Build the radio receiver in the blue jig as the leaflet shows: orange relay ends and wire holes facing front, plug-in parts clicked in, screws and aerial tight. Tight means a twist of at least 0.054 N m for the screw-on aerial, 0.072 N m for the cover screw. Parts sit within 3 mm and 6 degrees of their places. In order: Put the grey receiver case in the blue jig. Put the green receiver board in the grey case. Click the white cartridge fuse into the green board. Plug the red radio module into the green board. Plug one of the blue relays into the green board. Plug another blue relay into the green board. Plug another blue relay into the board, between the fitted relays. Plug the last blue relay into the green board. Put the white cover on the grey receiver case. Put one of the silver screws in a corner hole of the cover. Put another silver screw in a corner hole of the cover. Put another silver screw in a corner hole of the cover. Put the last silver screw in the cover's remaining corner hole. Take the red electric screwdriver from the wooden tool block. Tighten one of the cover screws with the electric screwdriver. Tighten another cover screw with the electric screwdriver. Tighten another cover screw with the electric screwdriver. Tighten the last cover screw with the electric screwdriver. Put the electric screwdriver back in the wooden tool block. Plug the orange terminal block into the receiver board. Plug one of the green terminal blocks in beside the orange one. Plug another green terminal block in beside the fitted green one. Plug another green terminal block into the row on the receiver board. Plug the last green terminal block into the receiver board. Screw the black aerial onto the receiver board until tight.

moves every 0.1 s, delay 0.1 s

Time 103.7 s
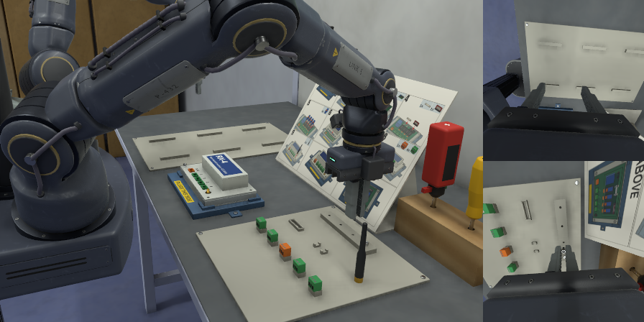C522 R553600429500600500592500538008e503507378 L460574553500600500593500538072e397474529

hold
R492487502
R482476506
R466476514e485480498
R452484520
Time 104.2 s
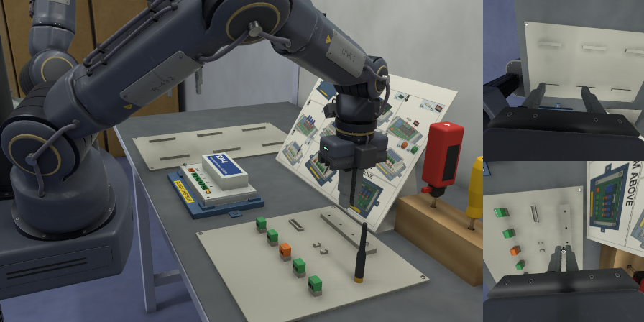C522 R548594431501600500592499538008e501503378 L460574553500600500593500538072e397474529

R445491523500500501500
R442496524
R442499524
R443499523
R442499524
